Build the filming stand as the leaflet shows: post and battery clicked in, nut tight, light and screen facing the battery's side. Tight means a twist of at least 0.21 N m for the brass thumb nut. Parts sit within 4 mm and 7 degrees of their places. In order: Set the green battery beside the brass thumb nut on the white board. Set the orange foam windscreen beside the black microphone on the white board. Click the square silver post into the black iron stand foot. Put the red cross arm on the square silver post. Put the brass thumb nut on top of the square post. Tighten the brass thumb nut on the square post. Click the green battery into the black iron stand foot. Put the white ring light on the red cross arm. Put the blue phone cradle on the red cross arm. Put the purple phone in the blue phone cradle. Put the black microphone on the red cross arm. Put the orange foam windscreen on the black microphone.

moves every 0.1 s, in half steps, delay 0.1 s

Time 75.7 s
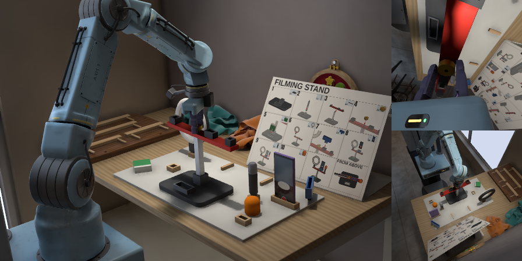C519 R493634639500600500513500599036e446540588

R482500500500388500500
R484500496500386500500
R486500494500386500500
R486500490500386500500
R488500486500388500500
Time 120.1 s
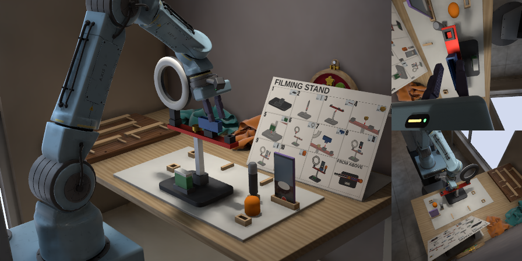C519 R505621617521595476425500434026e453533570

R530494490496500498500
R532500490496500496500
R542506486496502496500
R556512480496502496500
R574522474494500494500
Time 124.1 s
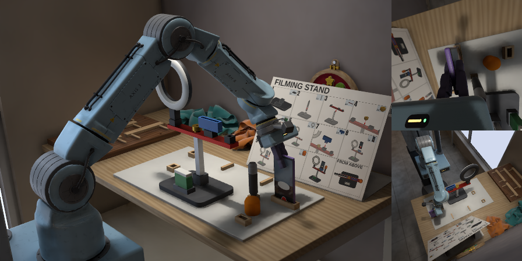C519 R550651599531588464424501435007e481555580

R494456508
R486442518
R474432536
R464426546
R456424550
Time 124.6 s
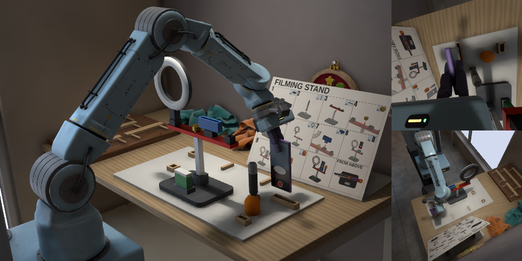C519 R546637605531588464424501435007e474549579

R452422546498500500500
R452422540
R452420536500498500500
R448420530
R446422526
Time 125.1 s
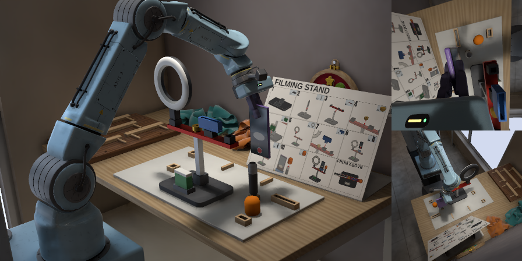C519 R533616616532588464424501435007e462541578

R442422524
R440422520
R434428516
R428438510
R426450506498498500500
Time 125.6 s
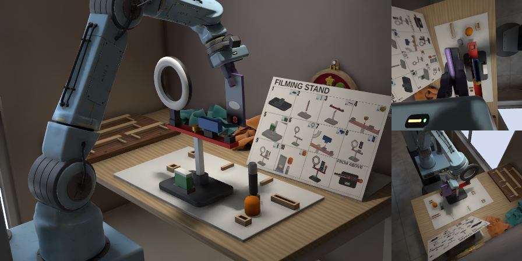C519 R516596621532588464424501435007e450534575

R430468504
R450490504
R470504502500500502500
R488506500
hold
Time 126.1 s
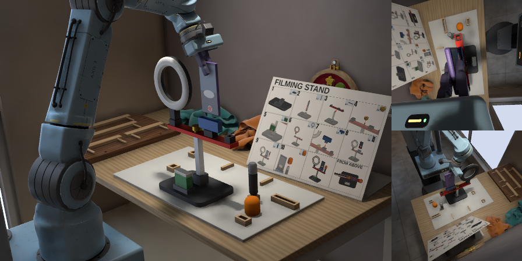C519 R502591622532588464425500434007e444531572

R500500500
R500500500
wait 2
R500508500
R498516500
R498518500
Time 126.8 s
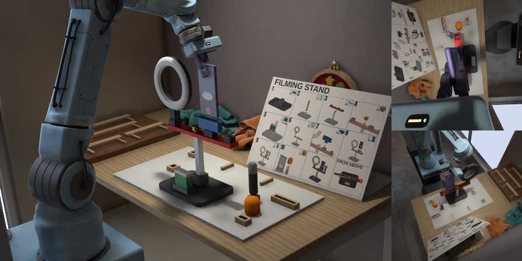C519 R502593622532588464425500434007e444531572

R500516502
R500522500
R500528500
R500524500
R498518500
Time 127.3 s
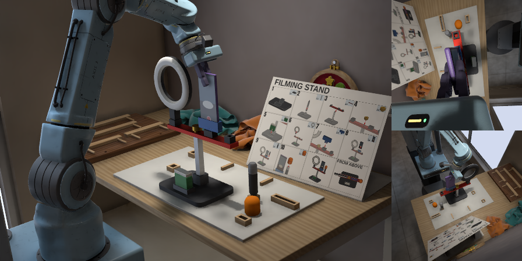C519 R502599622532588464425500434007e445532573

R498510500
hold
hold
hold
R500502500500498500531
hold
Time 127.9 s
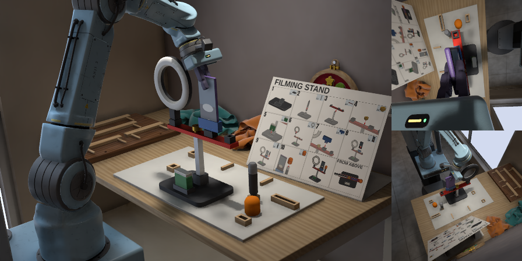C519 R502600622532588464425500434008e445532573

R498500498500500500500
R496496498
R494486500
R492474504
R488450510502502500500
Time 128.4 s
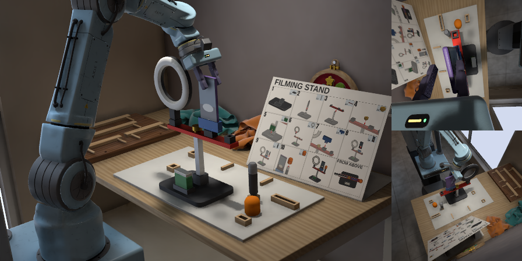C519 R501599622532588464425500433038e444531573

R484434512506508498500
R488448492516528496500
R494474468528548496500
R506496454532556496500
R514506456532558496500
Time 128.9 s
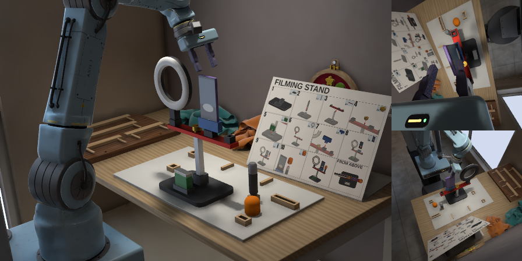C519 R498587620528591469414509450038e441528567

R522516462530560498500
R530524464530562502500
R538532472528560502500
R542536478526562504500
R544542482524562506500
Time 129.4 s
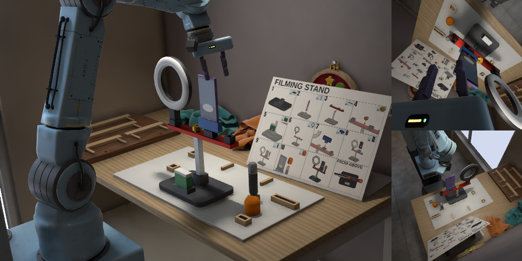C519 R506593610514598485402516514038e443527560

R548544486522562508500
R550548492520562510500
R552550496518562512500
R550554500516564514500
R550556502516564516500
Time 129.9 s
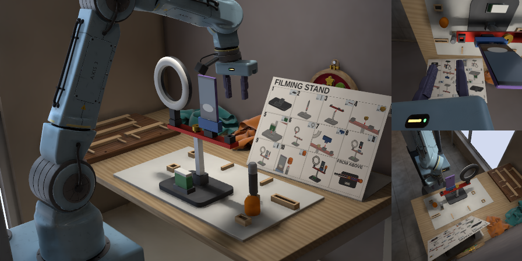C519 R519606607500600500427500569038e455532564

R548556504514562516500
R546556504512562518500
R542558508510562522500
R540558508508562524500
R534558506508562524500
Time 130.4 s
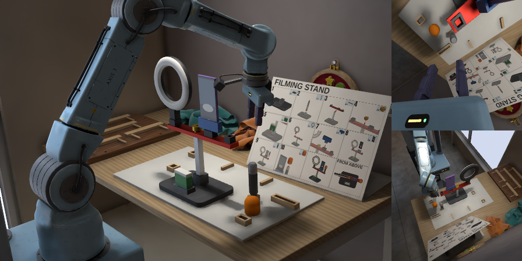C519 R531622608486598515480482596038e471542570

R528556506506560526500
R522554504504560528500
R516552504502558530500
R504550502502558532500e532538516
R498546500500556534500
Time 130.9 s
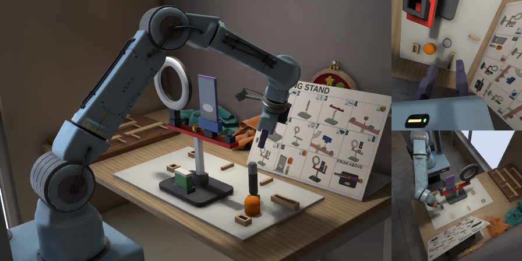C519 R538636610474592530540482590038e482553574

R488542500498550534500
R486536498498546532500
R488526500498532522500
R490518502498520514500
hold
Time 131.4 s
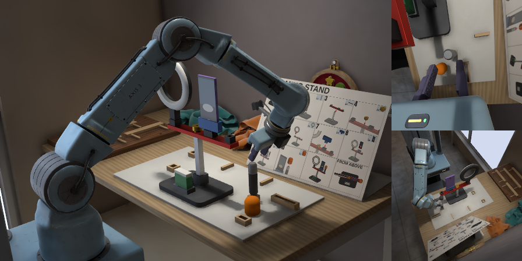C519 R535646610465584541575499566038e486558576

R498502500500502502500
hold
R500500500
hold
hold
R498508502
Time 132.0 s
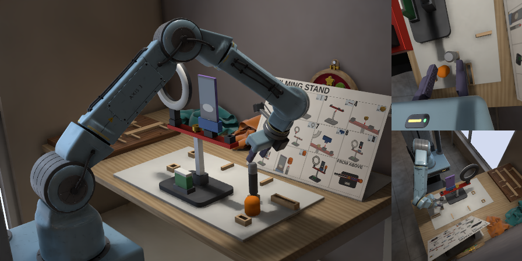C519 R534647610464584542577501564038e486558576

R496516504
R490530508
R488540510
R486542512
R488536510
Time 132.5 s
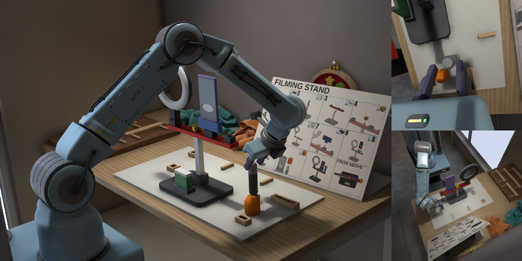C519 R532655612464583542577501564038e488561578

R490528506
R494520504
R496508502
R498502500
hold
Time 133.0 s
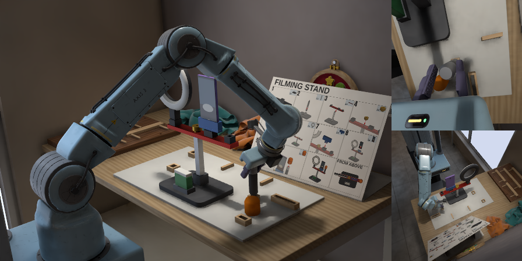C519 R530659613464584542577501564038e488563580

hold
R500500500500500500462
hold
hold
hold
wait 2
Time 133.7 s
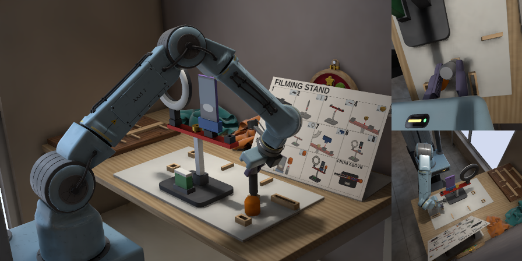C519 R530659613464584542577501564024e488563580

hold
hold
R500488500
R500474500
R500452494
R500436486500498502500
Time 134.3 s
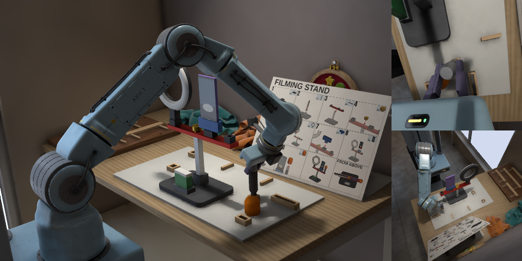C519 R530655613464584542577501564024e486560578

R502420472
R502414458
R502408458
R498406466
R490406486
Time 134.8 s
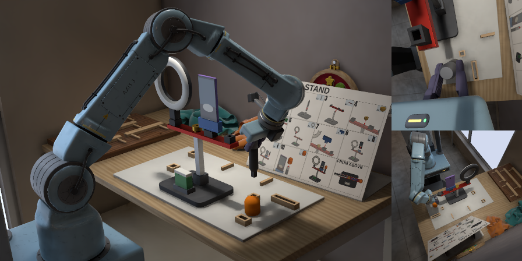C519 R531635605463583542576501565024e481550571

R480404502
R468408520498498500500
R460416530
R450434538
R448458534
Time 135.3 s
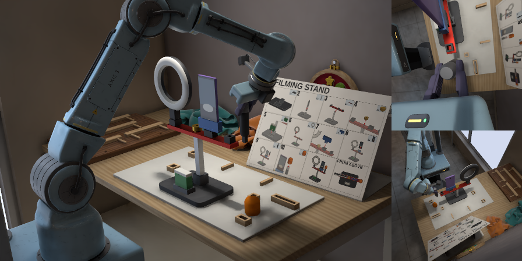C519 R523609608463584540576502565024e466538566

R460484526
R480506514
R494512504
hold
hold
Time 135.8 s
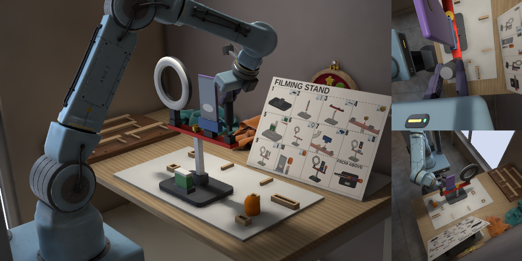C519 R516607612463584540576502565024e462536566

hold
hold
R500508500500500498500
R500514500502500498500
R500516500
R500516500
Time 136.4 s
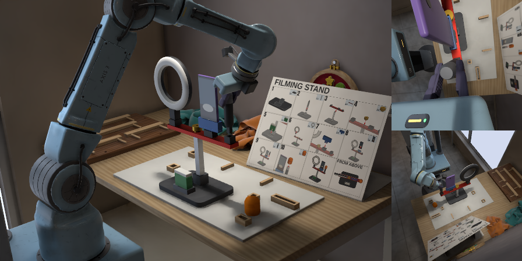C519 R516609612464584541576501565024e462536566

R500520500
R500522500
R500520500
R500516500
hold
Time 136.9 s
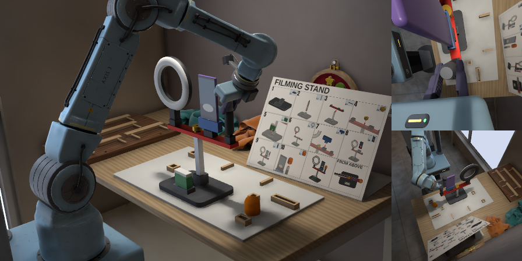C519 R516614612464584541576501565024e464537568

R500502500
R500502500
hold
R500502500500500500532
hold
R502500502
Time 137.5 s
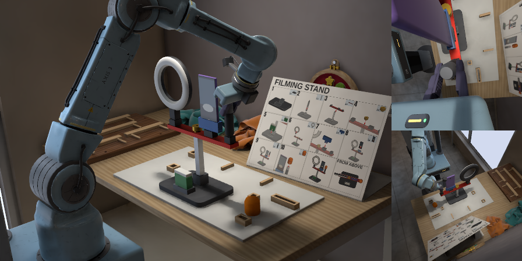C519 R516615612464584541576501565032e464537568

R502498502
R504496502
R506488498
R508476494
R514462486
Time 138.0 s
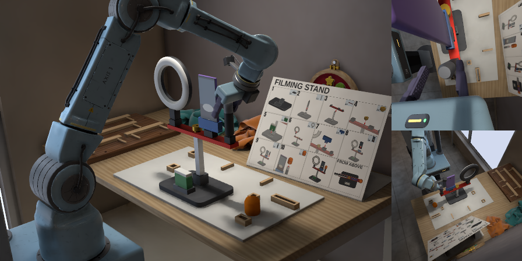C519 R517613612464584541576501565056e464537567

R520458478498504498500
R526490470494516498500
R528532466492530498500
R528564466490540498500e502504516
R526576466488546496500
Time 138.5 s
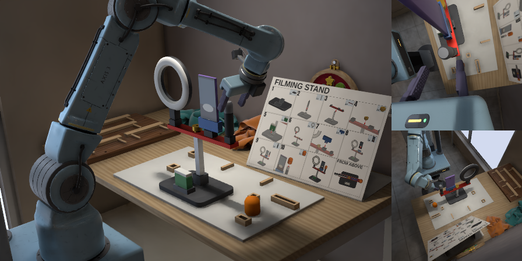C519 R523612605471586542585502553056e464537566

R522588466488552496500
R518596464492558496500
R512598464494564494500
R508598466498566494500
R506590466502562496500
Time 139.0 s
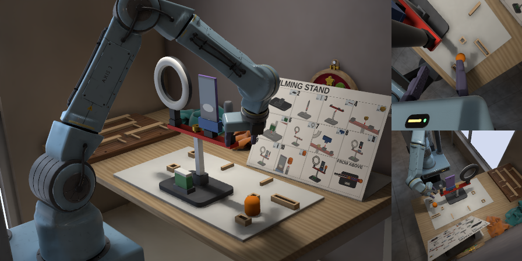C519 R528637596498590544600501502056e466540572

R504586462504558496500e526518504
R502580464506554496500e532520500
R504572466510550496500e536528508
R504562472510542496500e532534522
R506548480508530498500e524532524
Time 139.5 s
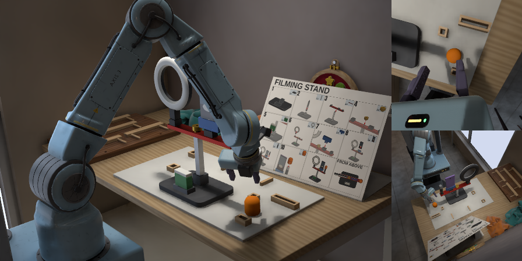C519 R529659587523587543588500453056e474547575

R506530492504518498500e516522518
hold
R500502502
hold
hold
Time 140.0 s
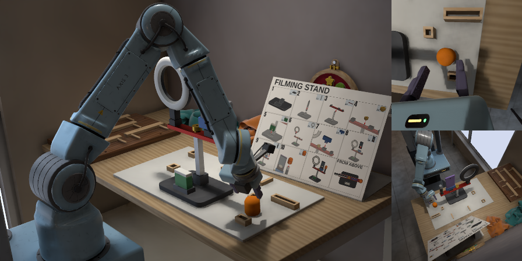C519 R530664585529586543582501443056e476550578

hold
R500506504
R502516508
R504530512
R506540514500500498500
R506542514
R504538514
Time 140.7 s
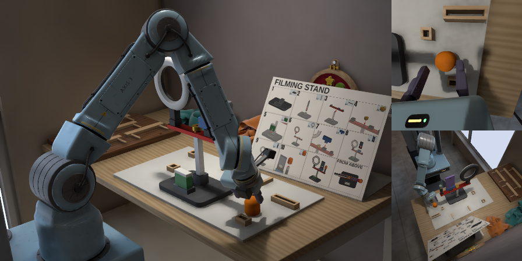C519 R531671588530585543582500443056e480557583

R504528510
R502520508
hold
R498502502
hold
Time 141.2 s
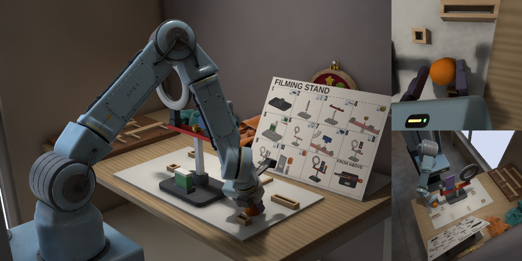C519 R531677590530585543582500443056e482561586

hold
R500500500500500500460
R500500500500500500460
R500500500500500500460
R500500500500500500460
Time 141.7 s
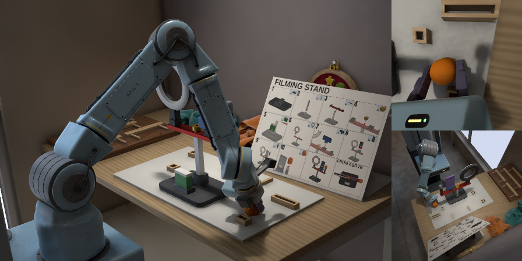C519 R531677590530585543582500443041e482561586

R500500500500500500490
R500500500500500500490
R500500500500500500490
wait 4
R500488500
R500472500
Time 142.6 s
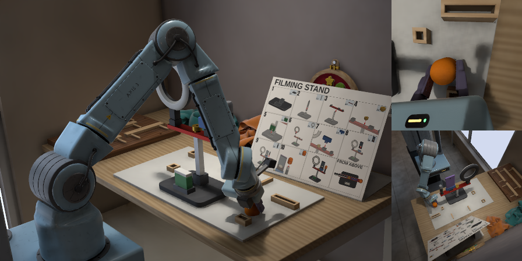C519 R531676590530585543582500443040e482560585

R500448500500494500500
R500426500502490500500
R500408500500488500500
R500400500500488500500
R500398502500486500500
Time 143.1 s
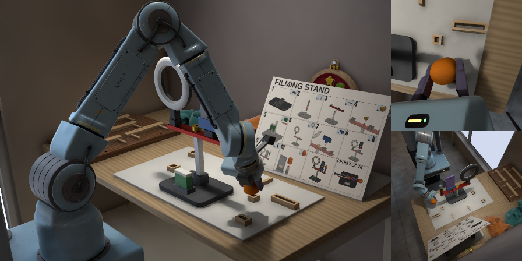C519 R531655590526585546587500450040e472545575

R500396502500486502500
R500396504500486502500
R498398506500486500500
R496398510500484500500
R494400514500482500500
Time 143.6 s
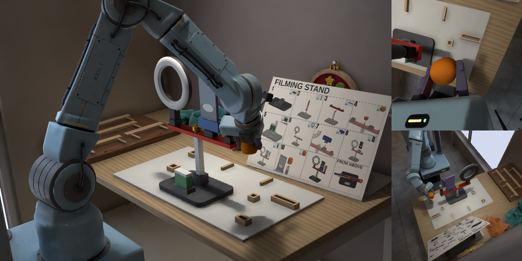C519 R531630591520585548592500461040e460534566

R492402522498482500500
R486404528498482500500
R476408540500480502500
R470420550500478502500
R464444562500478500500
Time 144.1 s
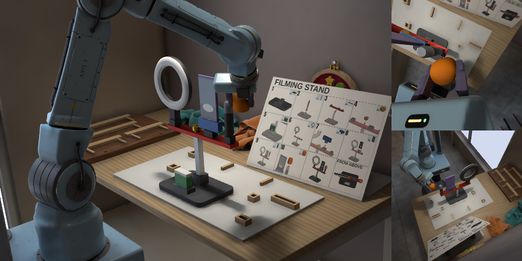C519 R526602600510586551598501480040e447527559

R462472562500480500500
R470498546500484500500
R484514524500490500500
hold
R498504502
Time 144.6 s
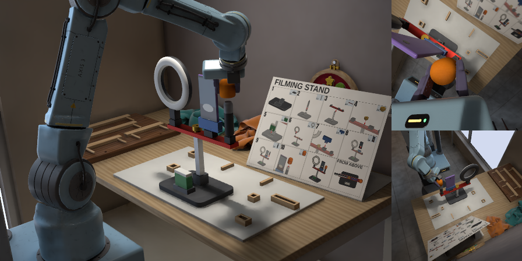C519 R519600610504586551600500492040e445527560

hold
hold
hold
R502510500500500502500
R502520500
R500526502
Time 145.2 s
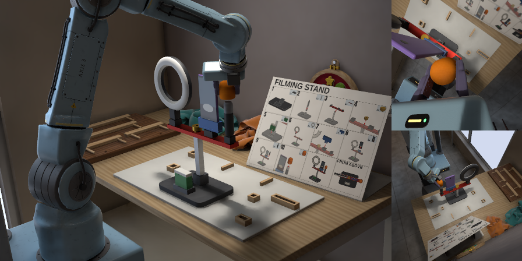C519 R520602610503586551600501492040e446528561

R498524500
R500530500
R502536500
R502534500
R500526498
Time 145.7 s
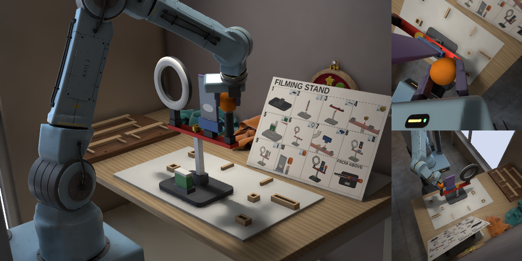C519 R520610611503586551600501492040e448529564

R500514498
hold
hold
R500502502500500500514
R500502502500498500510
R502500500
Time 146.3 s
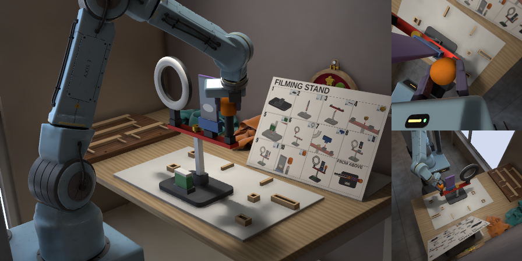C519 R520612610503586552600501492041e449530564

R504496498500500500500
R502490496
R500480492
R498462486
R496446476
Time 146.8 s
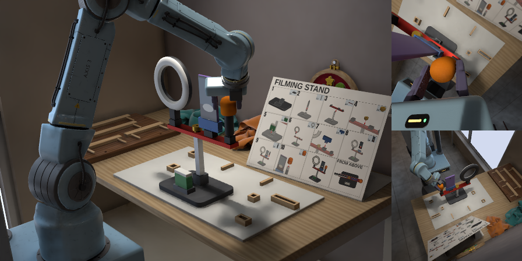C519 R520609609503586552600501493050e448529562

R484434466
R472434458
R466442456
R470456460
R478468470
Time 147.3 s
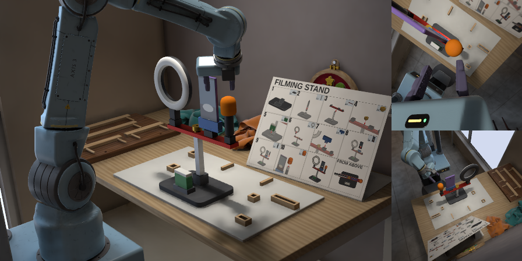C519 R514593599503586552600501493050e437523549

R486480482
R496492494
hold
hold
hold
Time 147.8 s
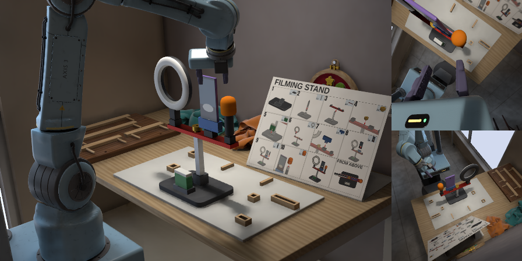C519 R512589596503586551600501493050e435523546

hold
hold
hold
hold
hold
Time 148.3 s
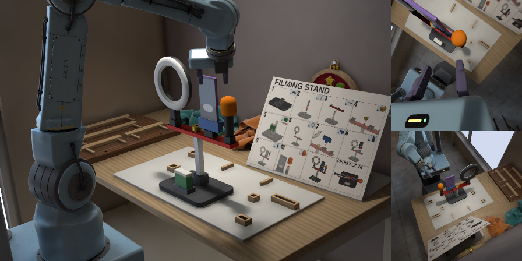C519 R512589596503586551600501493050e435523547

hold
hold
hold
hold
hold
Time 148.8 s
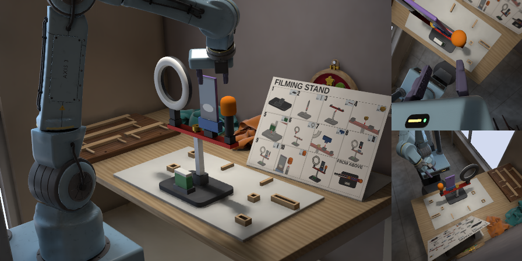C519 R512589596503586551600501493050e435523547

done
